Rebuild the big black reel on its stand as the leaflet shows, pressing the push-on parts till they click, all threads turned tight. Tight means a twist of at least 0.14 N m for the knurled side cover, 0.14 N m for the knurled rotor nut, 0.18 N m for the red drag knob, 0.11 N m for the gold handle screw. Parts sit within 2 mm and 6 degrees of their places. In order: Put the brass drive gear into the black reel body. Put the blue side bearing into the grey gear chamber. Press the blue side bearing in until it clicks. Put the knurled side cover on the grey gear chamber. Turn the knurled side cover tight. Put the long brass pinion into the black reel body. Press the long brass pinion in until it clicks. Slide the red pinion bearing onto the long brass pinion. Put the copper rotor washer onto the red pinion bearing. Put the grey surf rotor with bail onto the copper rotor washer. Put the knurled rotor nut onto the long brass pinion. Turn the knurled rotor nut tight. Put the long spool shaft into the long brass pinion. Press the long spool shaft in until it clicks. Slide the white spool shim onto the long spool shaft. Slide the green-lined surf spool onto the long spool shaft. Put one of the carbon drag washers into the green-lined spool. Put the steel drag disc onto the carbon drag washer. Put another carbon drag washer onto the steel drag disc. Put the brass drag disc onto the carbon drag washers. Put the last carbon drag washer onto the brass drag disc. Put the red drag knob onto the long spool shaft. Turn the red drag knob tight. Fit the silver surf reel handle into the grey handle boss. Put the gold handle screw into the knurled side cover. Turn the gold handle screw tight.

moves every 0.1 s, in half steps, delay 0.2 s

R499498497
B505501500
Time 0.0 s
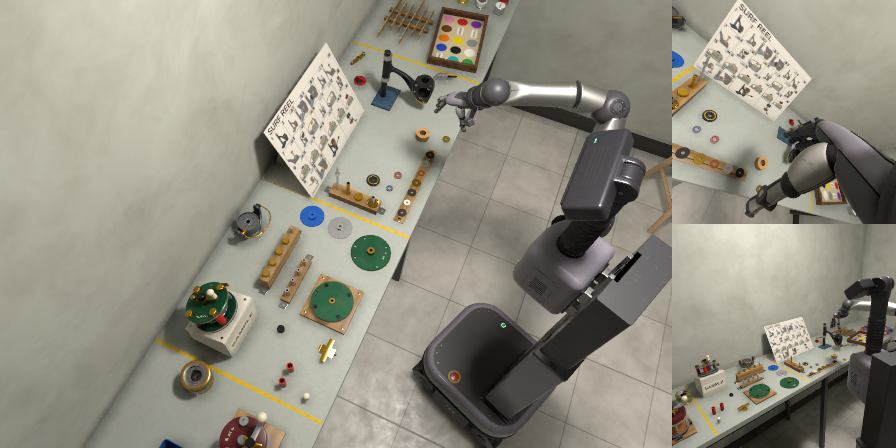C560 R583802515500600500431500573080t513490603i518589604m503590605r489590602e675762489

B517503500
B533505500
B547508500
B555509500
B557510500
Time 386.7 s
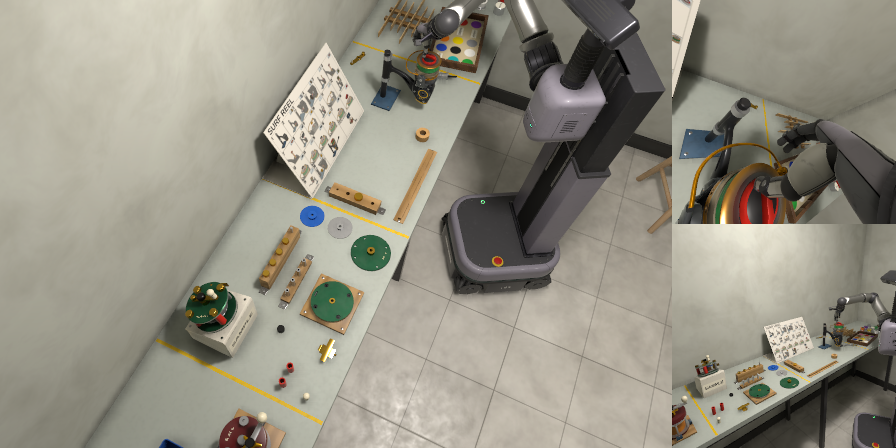C560 R570813600500600500467500594048t516508604i520569605m505569605r492534556e633769630

R508500520
R508500520t495524495
hold
Rt493523495
hold
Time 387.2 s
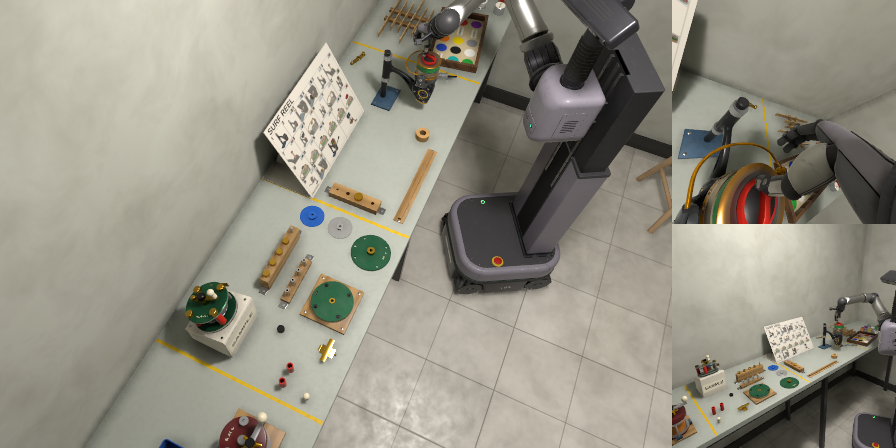C560 R570813601500600500467500594046t516510605i520569605m505569605r492534556e634769631

Rt492523495
hold
Rt491523495
hold
R500496509t490523495
R494490499t491522495i500499500
R496478498497494501500t496508499i500495500m500495500
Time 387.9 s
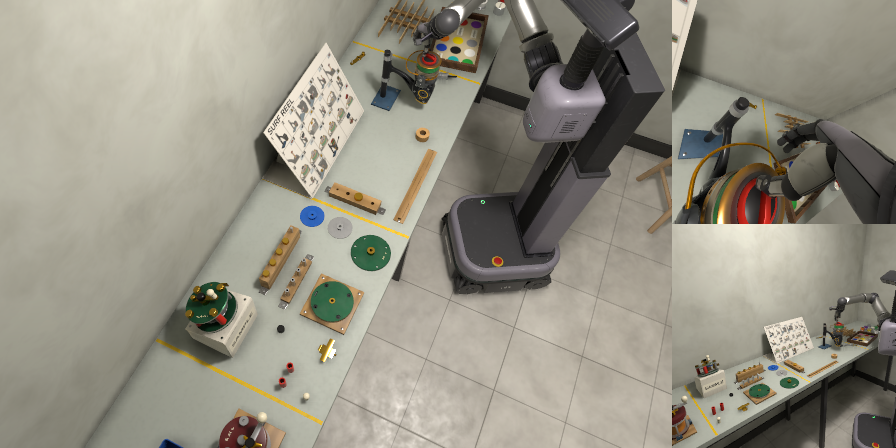C560 R570813600500600500467500595046t515510604i520569605m505569605r492534556e634769631

R504462506493482501500t499503500e515508514
R514456516487470503500t499498500i500495500m500495500
R521462520482460504500t501503500i500499500m500499500
R523472521480456503500t501511498i499497499m500497499r500500498
R523480521479454503500t501503500i500498500m500498500r500499500
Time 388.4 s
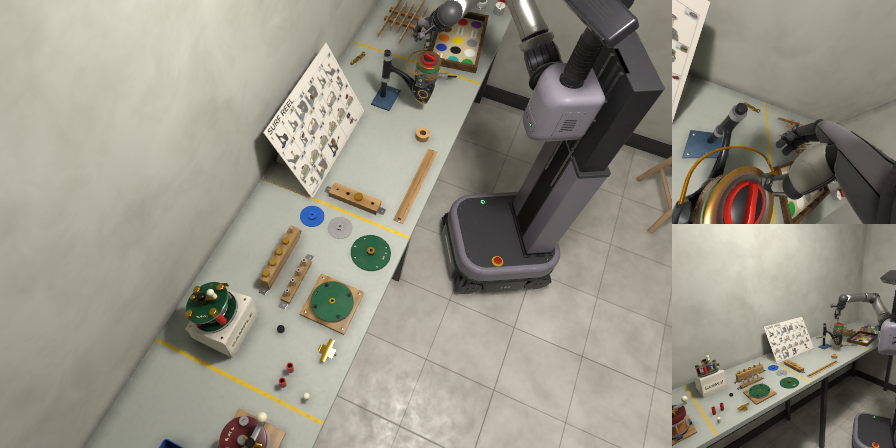C560 R570808602499600496459504591036t512515604i520564605m505564605r492534556e635770632

R522480522479454503500t501508499i500494499m500494499r500500498e540580549
R522482522478452504500t500494502i500500501m500501501r500500501e532588543
R522482522478454504500t500495501e528588537
R523484525478454504500e528576528
R524484523478454504500e527570523
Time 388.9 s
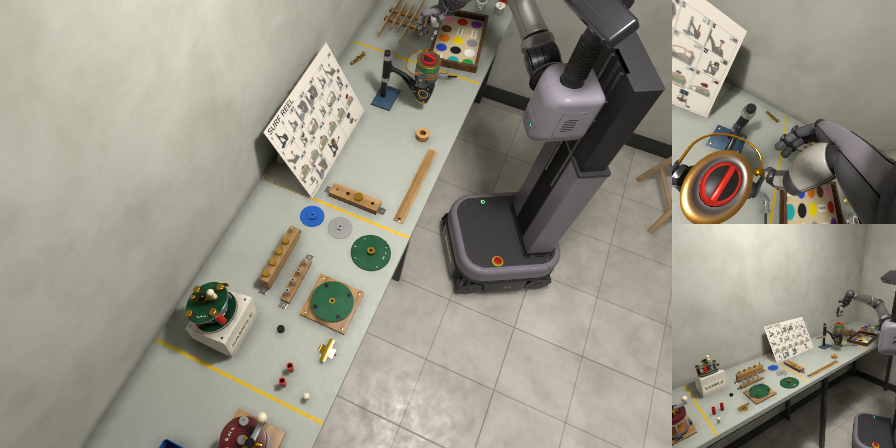C560 R575804606501598480432515571027t513521604i520560605m505561605r492534555e644783643

R524486523478452504500
R522490522479452503500
R521494524479454503500
R520498523479454503500
R520502522478454504500
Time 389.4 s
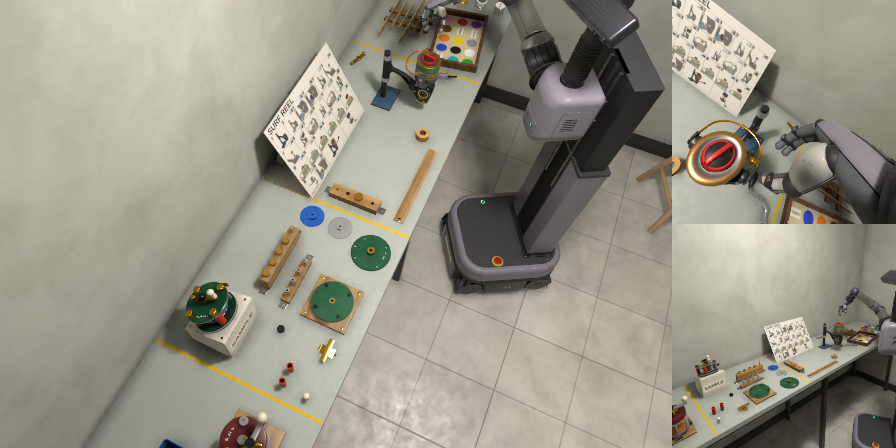C560 R579801610507594466412522543033t513516605i519562606m505563606r492534555e650797647

R520508522478452504500
R520514522478452504500
R520522522478454504500
R520530522478454504500
R520540522478454504500
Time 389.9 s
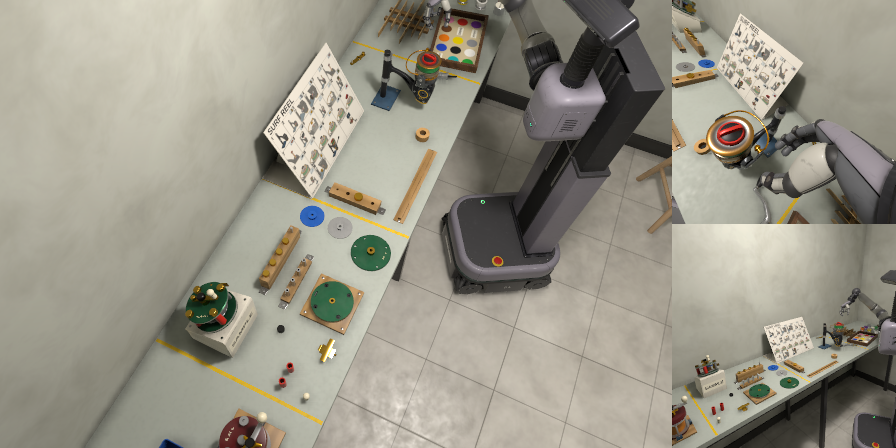C560 R584802615518588456403524508033t513516605i519562606m505563606r492534555e654805649

R520550522478452504500
R520560522478452504500
R520572522480454503500
R520582522480454503500
R520590519479454503500
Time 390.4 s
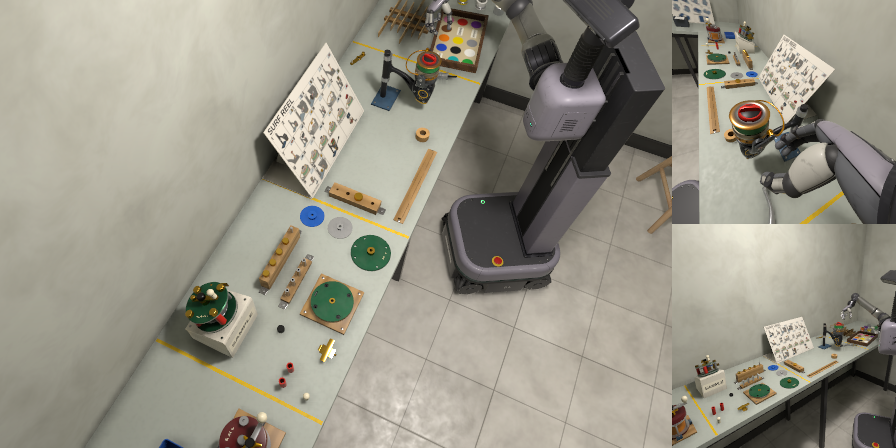C560 R588811620531581451406519473033t513516605i519562606m505563606r492534556e658813649

R520594519478452504500
R520598519478452504500
R520598522478454504500
R520598522478454504500
R519598521478454504500
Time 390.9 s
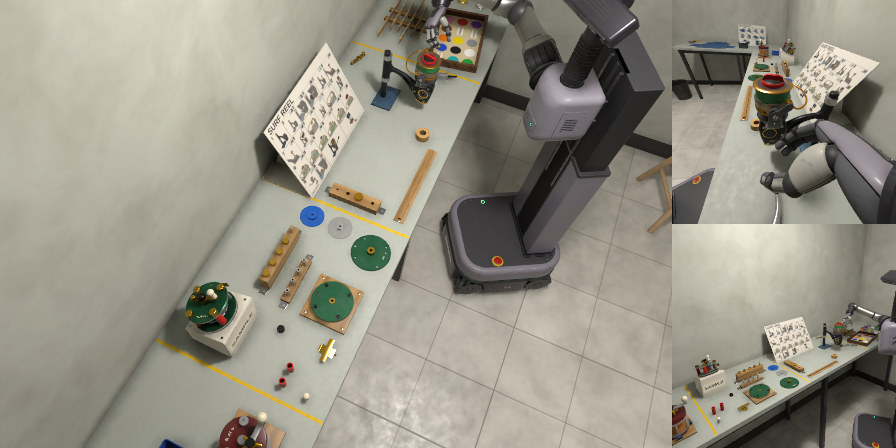C560 R593830624545575451419511442033t513516605i519562606m505563606r492534556e660817648

R520598519479452505500
R520598519479452505500
R521598520479452505500
R520594522479454505500
R519592521482458504500
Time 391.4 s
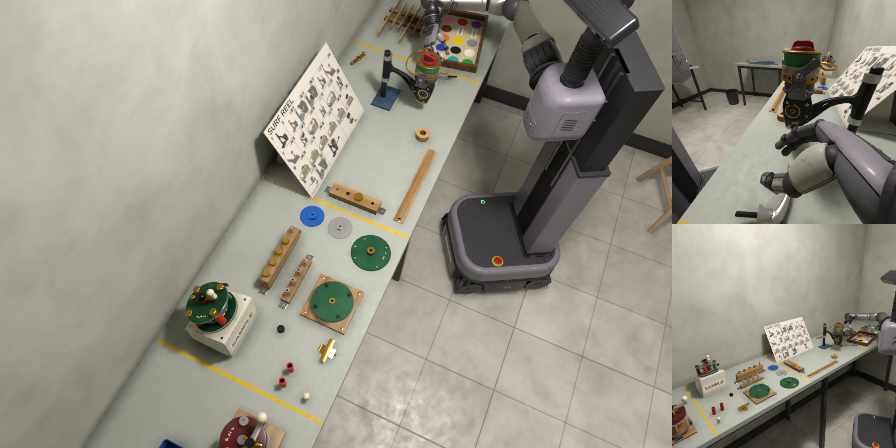C560 R597850629559568457443498418033t513516605i519562606m505563606r492534556e655812649

R515584514484464505500
R510572507487474504500
R508550502492484503500
hold
R504510497
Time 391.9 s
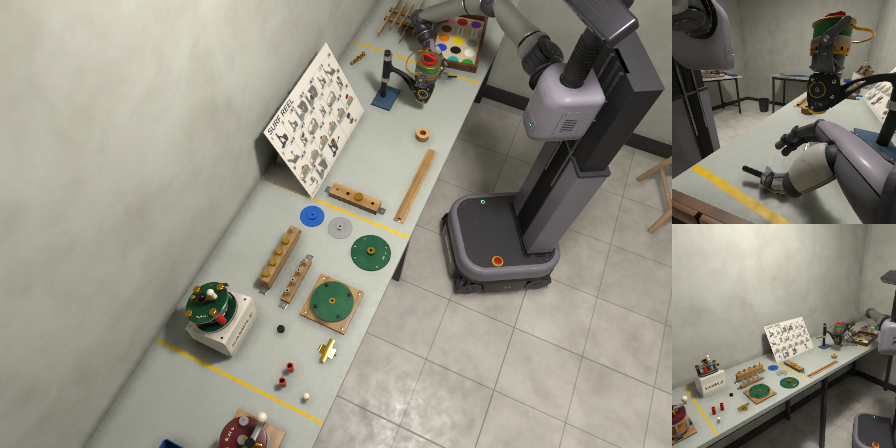C560 R601867633568565465465486407033t513516605i519562606m505563606r492534556e633803642

hold
R501500498
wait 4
R500496500
hold
hold
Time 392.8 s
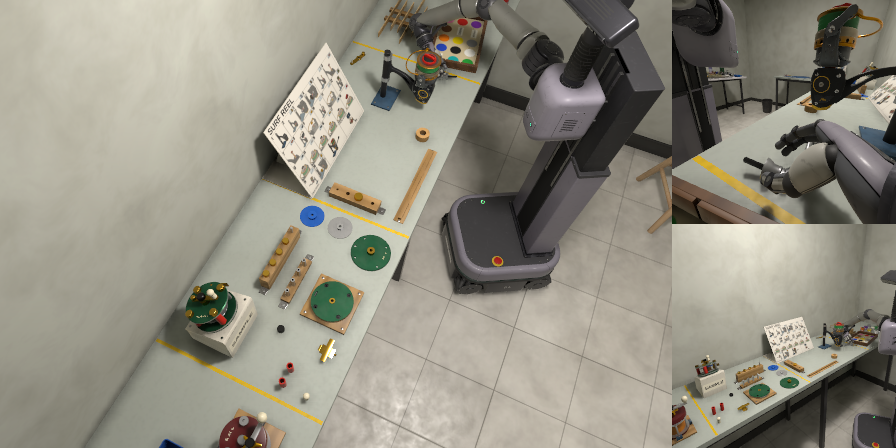C560 R601869633568565466467485407033t513516605i519562606m505563606r492534556e630805641

hold
R501500498500498500500
R502508496500496500500
R501520494498492499500
R502528492
R501532494
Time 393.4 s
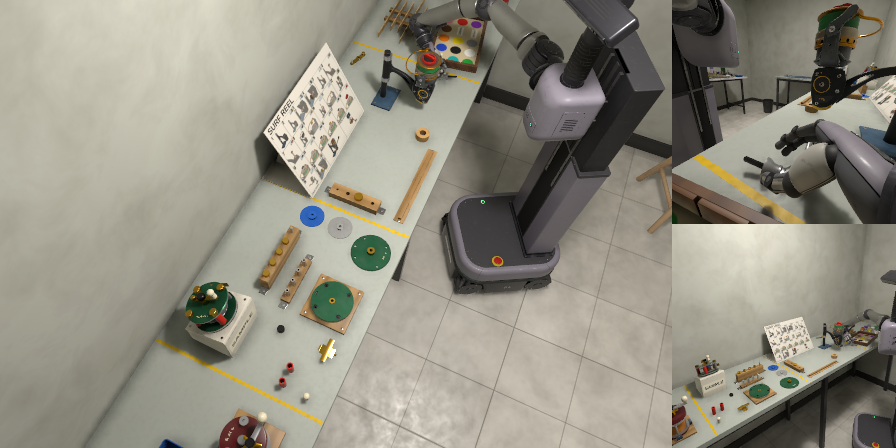C560 R601870633568565467468485406033t513516605i519562606m505563606r492534556e629805641

R502524496500498500500
hold
hold
hold
hold
